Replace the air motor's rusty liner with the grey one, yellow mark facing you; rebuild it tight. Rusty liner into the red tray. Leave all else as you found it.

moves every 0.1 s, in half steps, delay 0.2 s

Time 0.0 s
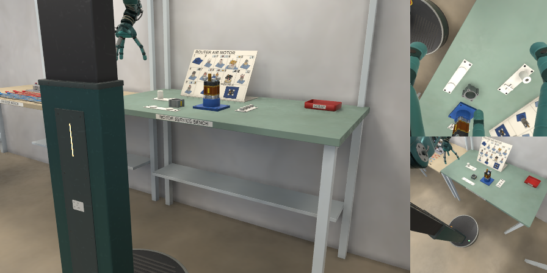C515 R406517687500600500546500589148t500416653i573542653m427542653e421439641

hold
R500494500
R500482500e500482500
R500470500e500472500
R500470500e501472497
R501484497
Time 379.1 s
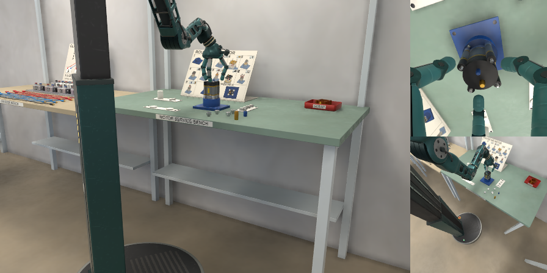C515 R510538670501600501402501479073t500455653i538522652m461522652e469494605

R512512372499520503500t500512500i490494500m510494500
R513534375499522503500t500512500i490494500m510494500
R511570399498522501500t500503499i497498499m503498499
R508598428498522501500t500508498i490494497m510494497
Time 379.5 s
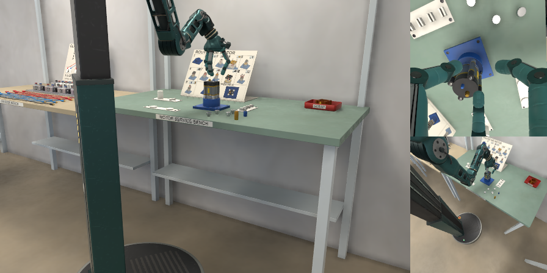C515 R512532651501600501401501490051t500467653i529517652m470517652e468501593

R503610459498520501500t500502500i497498500m503498500
R502602480498516501500t500503499i497498499m503498499
R502576493498512501500t500509497i490494496m510494496
R501548497t500501500i499500500m501500500
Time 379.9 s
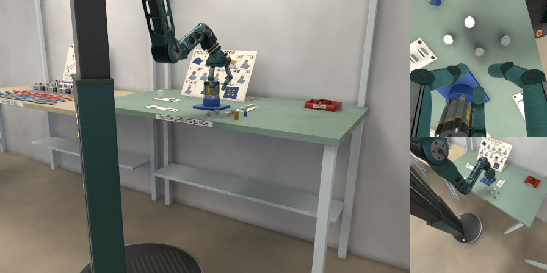C515 R514550635500600501400500505031t500476651i520512651m479512651e464506579

R500520500t500504499i494497498m506497498
R498506501t500494502i507504503m494503503
hold
hold
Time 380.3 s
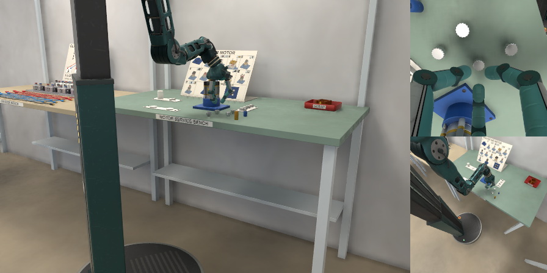C515 R514561634500600500401500511023t500479650i516509650m483510650e464507579

R500512500500502500500t500499501i502501501
R502524499
R502536499
R501540497
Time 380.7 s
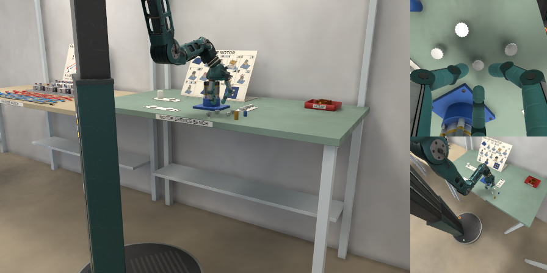C515 R514562634500600500401500511033t500475652i522513652m479512652e463507579

R499536498
R500526500t500503500i498499500m501499500
R500514500t500505500i493496500m506496500
R501506502t500505500i492495500m508495500
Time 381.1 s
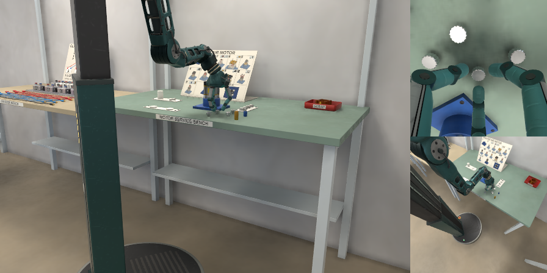C515 R514569633500600500401500511033t500475652i522513652m479512652e464507579

Rt500505500i496498500m503498500
R500502500t500505500i497498500m504498500
Rt500503498i496498498m503498498
Rt500506496i490494494m509495495
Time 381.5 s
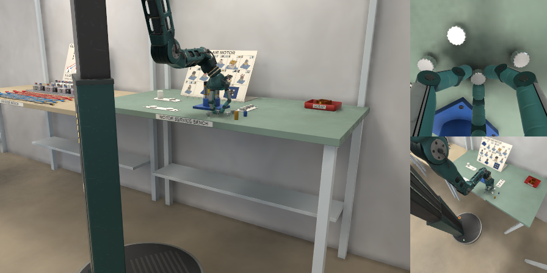C515 R514571634500600500401500511020t500481653i515509652m484509652e464506579

Rt500511494i485491491m515492491
hold
R500496500
R500486500500496500500
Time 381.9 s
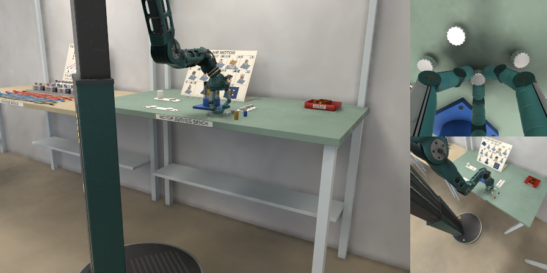C515 R514572634500600500401500511016t500483651i514508651m486508651e464506579

R500472500500490500500
R500448500500482500500
R500422500500474500500
R499398504500464500500
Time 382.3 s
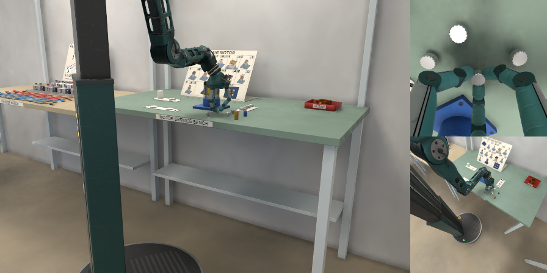C515 R514570634500600500400500510016t500483651i514508651m486508651e463507578

R502384512500458500500
R504382530500452500500
R506390551500448500500
R506416576498446501500
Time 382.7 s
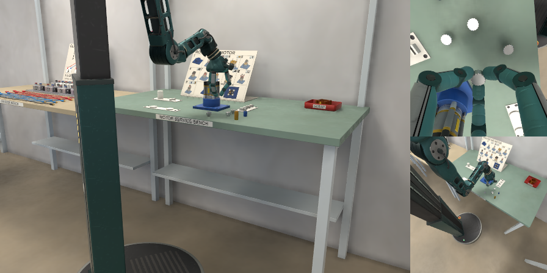C515 R514550635500600500401500485016t500483651i514508651m486508651e463507577

R508442599498446501500
R509470615500450500500
R508490620503456501500
R508510605503462501500
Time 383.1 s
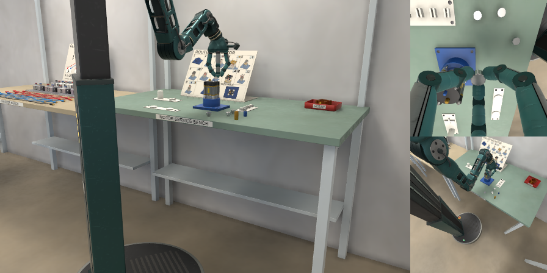C515 R515532649501600499413500450016t500483651i514508651m486508651e470502589

R506522582502468499500
R503528547502476499500
R501528516502484499500
R500520500
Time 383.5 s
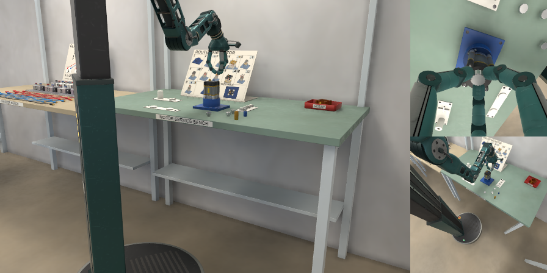C515 R517532670500600499431500428016t500483651i514508651m486508651e475494602

hold
R499502498
hold
hold
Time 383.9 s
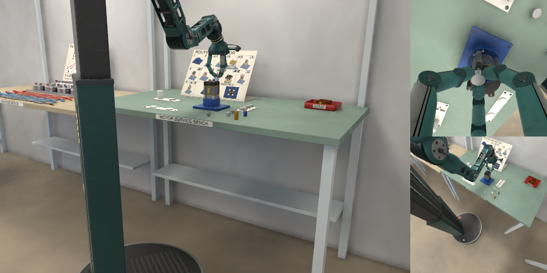C515 R517536673500600500436500423016t500483651i514508651m486508651e475494602

hold
R500502500
R499506498
R499510498
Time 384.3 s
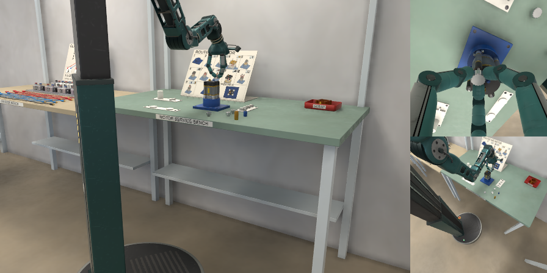C515 R517536672501600500436500423016t500483651i514508651m486508651e475494602

R500510500
R500508500
R500508500
R500508500
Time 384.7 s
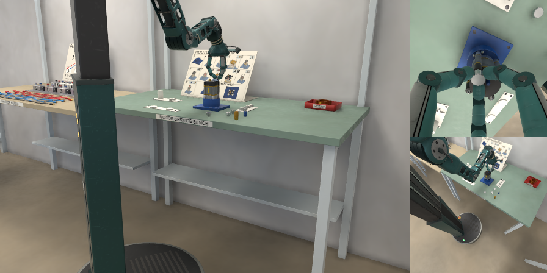C515 R517538672500600500436500423016t500483651i514508651m486508651e475495602

hold
hold
R500502500501540502500
R500502500499582503500
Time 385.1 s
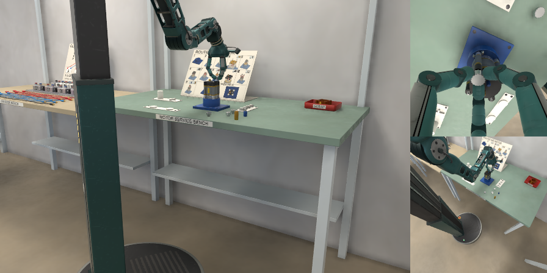C515 R516539672501600500436501423016t500483651i513508651m486508651e475495602

R500504500498602501500
R500502500499604498500
R500502500499604498500
R502502499500604500500
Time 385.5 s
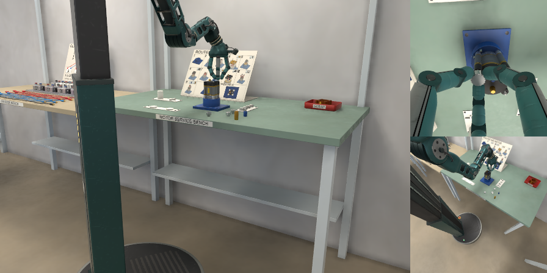C515 R516539672500600500406500467015t500483651i513508651m486508651e474492606

R502502499498604501500
R502502499498604501500
R502502499500596500500
R502502499500588500500
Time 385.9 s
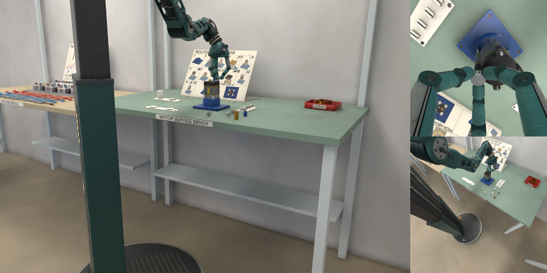C515 R516539672500600500408500538015t500483651i513508651m486508651e475484616

R502500499500564500500t500505498i493495497m507496497
R502496499498526501500t500499500i499500500m501500500
R502494499500478500500i501500500m499500500
R500496500500434500500t500499500i501501500m499501500
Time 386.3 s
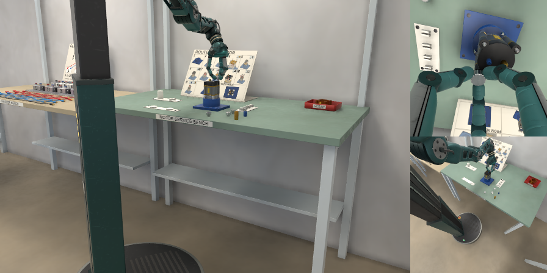C515 R516539673500600500438500579016t500483651i514508651m486508651e480469626

R499498498501408502500t500499500i500500499
R499498498500390500500
R500500500502380499500m500500499
R500504500502374499500
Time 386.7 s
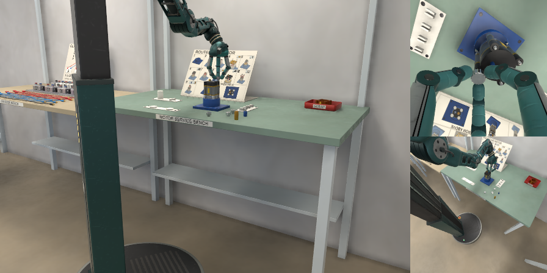C515 R517538672499600500410499544020t500481652i516509652m484509652e477478621

R501506497500374500500
R501504497500374500500
R502502499502382499500t500501501i499500501m499500502
R502500499502426499500t500498501i502501501m501499502
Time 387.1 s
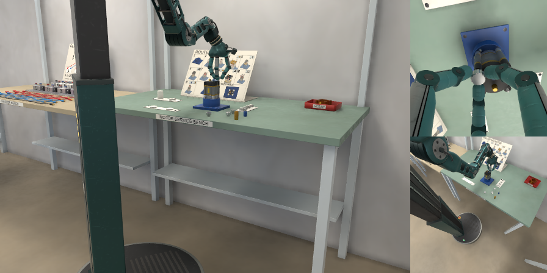C515 R516538672499600499409499459021t500481652i516509651m484509651e474491608

R500500500502474499500
R500500500500502500500t500503499i497498499m503499499
R500502500500516500500t500509497i490494496m508495495
R500500500500554500500t500513494i484491491m514492491
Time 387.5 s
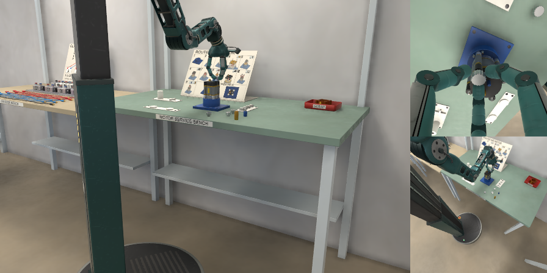C515 R517538672500600500435500424023t500479653i517510652m484509653e475494602

R500500500501596502500t500509496i487493493m512493493
R500500500500620500500t500507497i490494495m510495495
R500498500500628500500t500508496i489494494m511494494
R498498501499628498500t500510496i487493493m513493493
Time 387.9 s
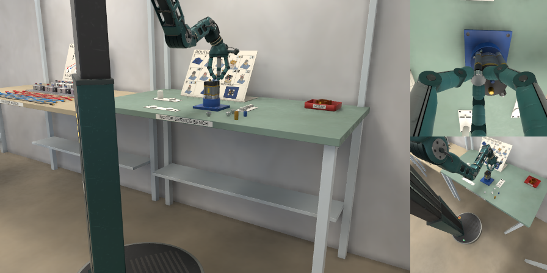C515 R517539672499600500413499451016t500483651i514508651m486508651e474493605

R501500502498624501500t500510495i486492492m513492492
R500498500498610501500
R500498500500598500500
R500498500500582500500
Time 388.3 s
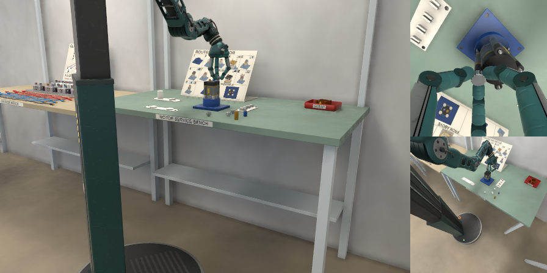C515 R517539672500600500411500546016t500484651i514508651m486508651e476482617

R500498500500550500500
hold
hold
hold
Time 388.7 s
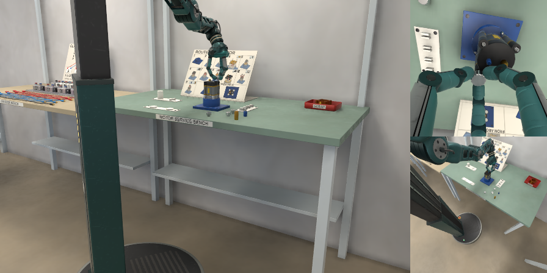C515 R517539672500600500442500582016t500484651i514508651m486508651e481468627

hold
hold
R500496500
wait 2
R501494502500494500500t500507497i490495495m509495495
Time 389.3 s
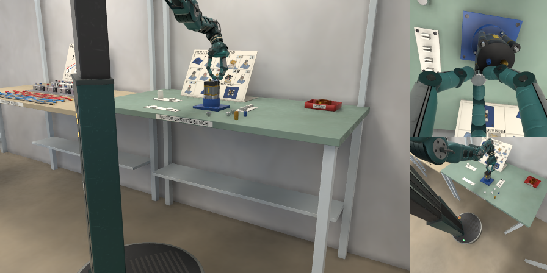C515 R517539672500600500442500581016t500484651i514508651m486508651e481468627

R500492500500484500500t500502499i497498499m503498499
R501492502500452500500t500499500i501500500m499500500
R500494500500420500500t500499500m499501500
R497498499500398500500t500499499i501500499
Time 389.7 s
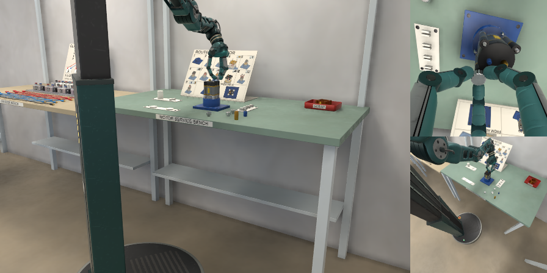C515 R517538673500600500436500576018t500483652i515509652m485509652e480469626

R499500496500386500500m499501500
R499502498500376500500
R501506497502374499500
R501506497502374499500
